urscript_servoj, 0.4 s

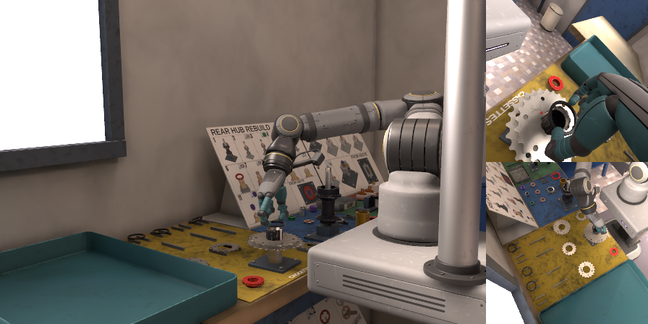R joints 79 78 90 131 -47 61 -52, 319 80 887, -11 0 -99, -8 100 1, 24, tips 13 14 91, 13 64 92, 5 37 54. Torso joints 532. Camera -255 859 1147, 64 -76 -13, -77 -64 -1
servoj([1.3850, 1.3578, 1.5744, 2.2906, -0.8252, 1.0661, -0.9145])
rq_move(180)
set_thumb([0.013, 0.014, 0.091])
set_index([0.013, 0.064, 0.092])
set_middle([0.005, 0.037, 0.054])
set_torso([0.532])

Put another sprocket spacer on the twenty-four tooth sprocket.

servoj([1.3735, 1.3530, 1.5565, 2.2940, -0.8385, 1.0529, -0.9080])
rq_move(228)
set_thumb([0.013, 0.017, 0.090])
set_index([0.014, 0.060, 0.091])
set_middle([0.005, 0.037, 0.055])
